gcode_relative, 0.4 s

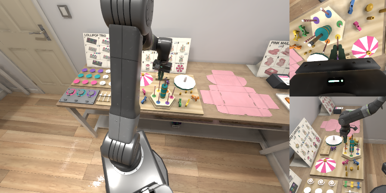R 403 -354 176, 0 0 -100, 71 71 0, 5. Camera -98 -31 685, 59 -24 -77, -38 -92 0

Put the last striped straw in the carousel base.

G91 G1 X0.1 Y0.8 Z-8.5 A0.0 B0.0 C0.0 S6.0
